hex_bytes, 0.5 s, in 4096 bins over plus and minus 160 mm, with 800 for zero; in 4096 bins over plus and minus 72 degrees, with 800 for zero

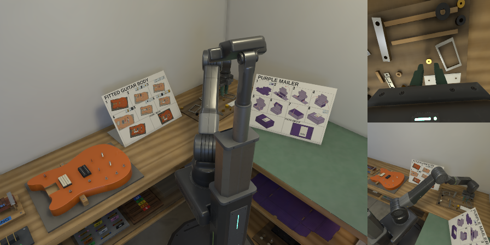R 226 946 1618, 0 100 0, 79 0 62, 24. Base. Camera 1869, -2 59 81, 100 4 0

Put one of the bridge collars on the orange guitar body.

7F980589D800800800C74800800800
